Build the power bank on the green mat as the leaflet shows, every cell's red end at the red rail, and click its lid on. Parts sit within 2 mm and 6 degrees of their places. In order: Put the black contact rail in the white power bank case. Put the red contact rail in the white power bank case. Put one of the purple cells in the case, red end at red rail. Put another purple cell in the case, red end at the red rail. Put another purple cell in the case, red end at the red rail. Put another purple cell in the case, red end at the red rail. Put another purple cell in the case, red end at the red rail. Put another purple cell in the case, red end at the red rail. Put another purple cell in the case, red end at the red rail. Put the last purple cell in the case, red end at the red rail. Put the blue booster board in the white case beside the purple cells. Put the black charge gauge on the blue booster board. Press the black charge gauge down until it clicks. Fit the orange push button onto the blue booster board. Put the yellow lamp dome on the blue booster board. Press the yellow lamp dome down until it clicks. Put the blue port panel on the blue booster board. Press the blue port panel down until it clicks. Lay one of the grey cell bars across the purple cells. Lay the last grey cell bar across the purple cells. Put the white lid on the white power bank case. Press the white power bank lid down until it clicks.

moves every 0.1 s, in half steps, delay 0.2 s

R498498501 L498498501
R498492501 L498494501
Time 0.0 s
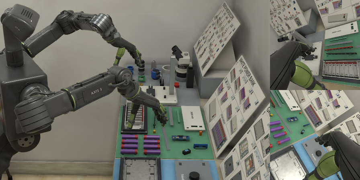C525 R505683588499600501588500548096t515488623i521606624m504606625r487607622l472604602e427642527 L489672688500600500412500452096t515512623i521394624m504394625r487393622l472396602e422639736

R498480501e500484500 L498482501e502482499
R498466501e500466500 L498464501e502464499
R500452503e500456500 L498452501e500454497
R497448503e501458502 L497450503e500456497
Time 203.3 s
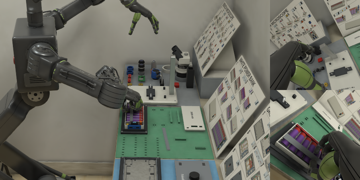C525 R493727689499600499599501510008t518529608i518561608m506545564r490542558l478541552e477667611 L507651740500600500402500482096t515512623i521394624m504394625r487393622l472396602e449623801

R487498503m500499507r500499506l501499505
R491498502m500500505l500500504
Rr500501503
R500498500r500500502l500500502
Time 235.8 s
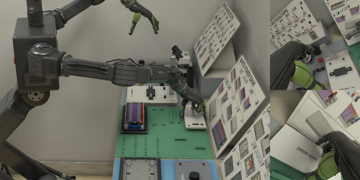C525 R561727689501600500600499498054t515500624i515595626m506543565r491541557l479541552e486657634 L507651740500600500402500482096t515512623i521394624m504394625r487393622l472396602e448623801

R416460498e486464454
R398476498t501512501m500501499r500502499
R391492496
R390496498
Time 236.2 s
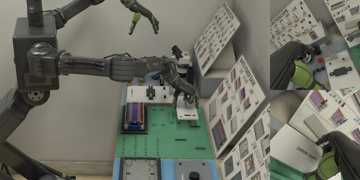C525 R549717689502600500600498498055t515500624i515595626m506544563r490541556l478542551e484648625 L507651740500600500402500482096t515512623i521394624m504394625r487393622l472396602e448623801

R388500499e487492469
R391500499e489492475
R395500498500498503500e491498484
R405500500e495502491
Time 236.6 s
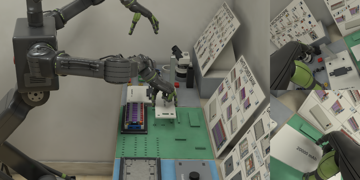C525 R526716688502600500600498498055t515500625i515595626m506545562r490543556l478542551e480646616 L507651740500600500402500482096t515512623i521394624m504394625r487393622l472396602e448623801

R416502498e498504494
R431506499e501506504
R442512500
R459518501
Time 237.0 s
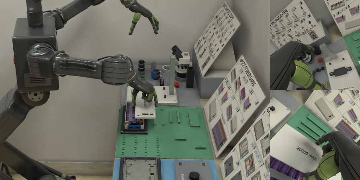C525 R505716687501600500600499499055t515500625i515595626m506545562r490543556l478542551e479646613 L507651740500600500402500482096t515512623i521394624m504394625r487393622l472396602e449623801

R477520501
R490512501
R494502500
hold
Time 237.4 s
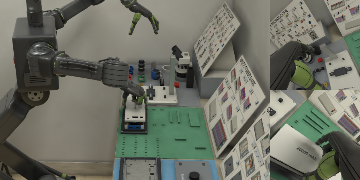C525 R496720687501600500600499499055t515500625i515595626m506545562r490543556l478542551e480649614 L507651740500600500402500482096t515512623i521394624m504394625r487393622l472396602e449623801

hold
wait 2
R500498500
R500500500
hold
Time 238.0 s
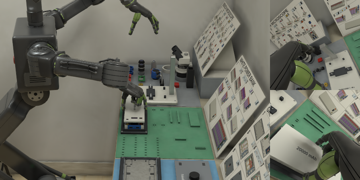C525 R496720687501600500600499499055t515500625i515595626m506545562r490543556l478542551e480649614 L507651740500600500402500482096t515512623i521394624m504394625r487393622l472396602e449623801

R498498501
hold
hold
R497504497
R496510495502500499500
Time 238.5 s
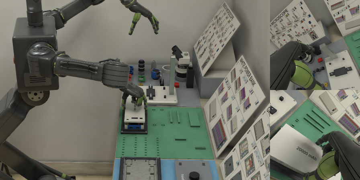C525 R496720687501600500600499499055t515500625i515595626m506545562r490543556l478542551e480650614 L507651740500600500402500482096t515512623i521394624m504394625r487393622l472396602e449623801

R497512497
R499510498
R497508500
R497506500
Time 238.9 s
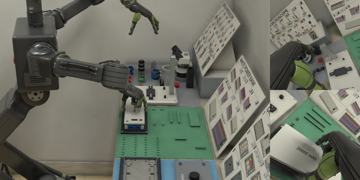C525 R496722686501600501600499499055t515500625i515595626m506545562r490543556l478542551e479651613 L507651740500600500402500482096t515512623i521394624m504394625r487393622l472396602e449623801

R498502501
hold
hold
Rt501509501i500492501
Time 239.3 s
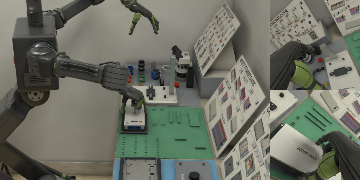C525 R496724686501600501600499499055t515500625i515595626m506545562r490543556l478542551e479652613 L507651740500600500402500482096t515512623i521394624m504394625r487393622l472396602e449623801

Rt500503500i500497500
R498496501t500499500i500501500
R498494501t500497500i500503500
R494486500t500497500i500504500
R486478499
R472480498t500498500i500501500m500499504r500498504l500499501e500488503
R459486498t500498500m500498507l501498505e502492506
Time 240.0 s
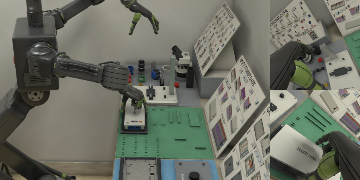C525 R496723686501600501600499499060t515497624i515599625m506545562r490543556l478542551e479652613 L507651740500600500402500482096t515512623i521394624m504394625r487393622l472396602e449623801

R455492500m500499508r500498507l500499504e504502510
R456498501m500500507l500499503e506502513
R465502499m500500505r500500504l500500502e505504512
R476502500r500500502e504510507
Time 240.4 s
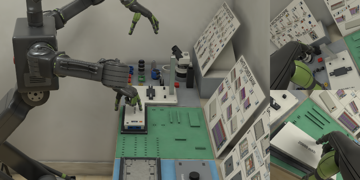C525 R488720686501600501600499499063t515494624i515600625m506543569r490541560l478540555e480650614 L507651740500600500402500482096t515512623i521394624m504394625r487393622l472396602e448623801

R486508499r500500502l500500502e502512506
R492510499m500500501r500500502
R496510501l500500502
R496514501499500498500l501500501
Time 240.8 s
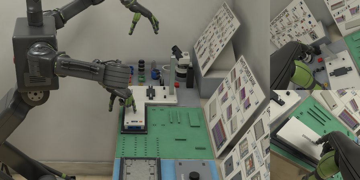C525 R483721686501600501600499498063t515494624i515600625m506543574r490540564l478540557e481652616 L507651740500600500402500482096t515512623i521394624m504394625r487393622l472396602e449623801

R496516501l501500501
R494520500
R496522498l500499501
R496524495i502497501
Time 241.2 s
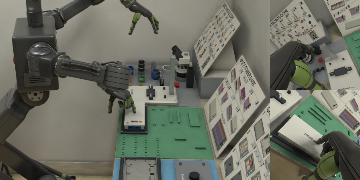C525 R482723686503600501600497499063t515494624i514601625m506543574r490541566l479540559e481654617 L507650740500600500402500482096t515512623i521394624m504394625r487393622l472396602e449623801

hold
R499522496i503495502
Ri503494502
Ri503493502
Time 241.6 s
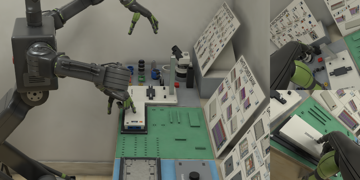C525 R482724686506600501600494499065t515494624i514604624m506543574r490541566l478539560e481655618 L506650740500600500402500482096t515512623i521394624m504394625r487393622l472396602e449623801

R500518497i503493502
R499506498500500506500i503492503
R498496501500500503500i503492503
R497488503500500503500i502492502
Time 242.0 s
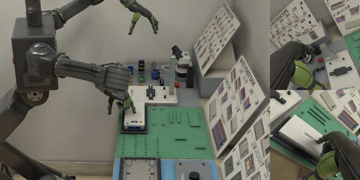C525 R482724686507600501600493498064t515494624i514603624m506543574r490541566l478539560e481655618 L506650740500600500402500482096t515512623i521394624m504394625r487393622l472396602e449623801

R496482501
R496472501e500476497
R497458500i499504499e498468494 Le500500500
R500446500i498506499e497460487
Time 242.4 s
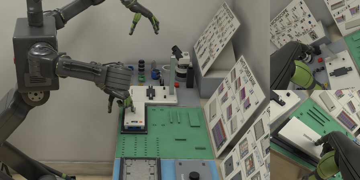C525 R482721686506600501600494498060t515494624i517594627m506543574r490541566l478539560e482655618 L507651740500600500402500482096t515512623i521394624m504394625r487393622l472396602e449623801

R506436498500500500500
R516430491
R527432482
R537446476
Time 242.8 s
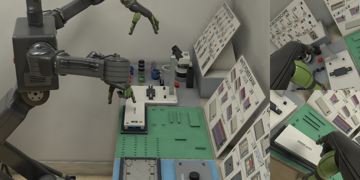C525 R483709686507600501600493498063t515494624i515600626m506543574r490541566l478539560e481646616 L507651740500600500402500482096t515512623i521394624m504394625r487393622l472396602e449623801

R543466473
R543482473
R536490477e477492467
R519494489e487492482
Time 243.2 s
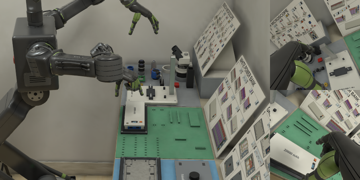C525 R492700681506600501600494498063t515494624i515600626m506543574r490541566l478539560e475640606 L507651740500600500402500482096t515512623i521394624m504394625r487393622l472396602e449623801

Re498500494
R498498501
hold
hold
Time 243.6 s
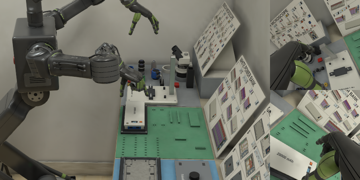C525 R496699678506600501600494499063t515494624i515600626m506543574r490541566l478539560e472639602 L507650739500600501402500482096t515512623i521394624m504394625r487393622l472396602e448623801

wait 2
R496498501
hold
R497498503
hold
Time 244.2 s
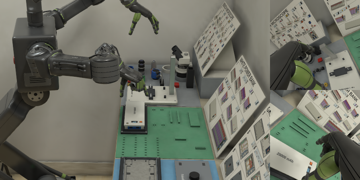C525 R495699678507600501600493498063t515494624i515600626m506543574r490541566l478539560e472640602 L507651740500600501402500482096t515512623i521394624m504394625r487393622l472396602e449623801

hold
hold
hold
hold
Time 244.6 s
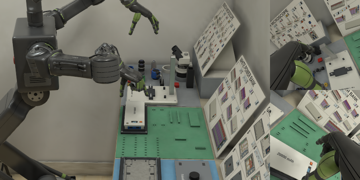C525 R495699678507600501600494498063t515494624i515600626m506543574r490541566l478539560e472640603 L507651740500600500402500482096t515512623i521394624m504394625r487393622l472396602e449623801

hold
hold
hold
hold
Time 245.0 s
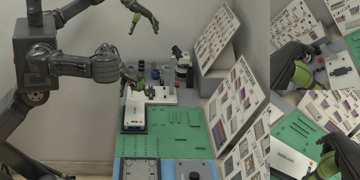C525 R495699678506600501600494498063t515494624i515600626m506543574r490541566l478539560e472640603 L507651740500600500402500482096t515512623i521394624m504394625r487393622l472396602e449623801

done
